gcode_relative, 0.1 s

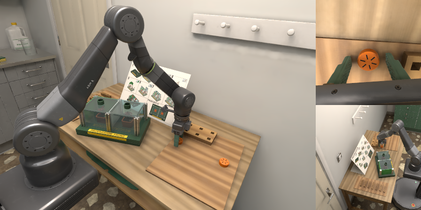R 529 -262 24, 0 0 -100, 97 23 0, 64. Base. Camera -89 -568 600, 71 50 -50, 60 -80 4

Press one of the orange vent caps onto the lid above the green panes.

G91 G1 X-0.3 Y0.2 Z0.3
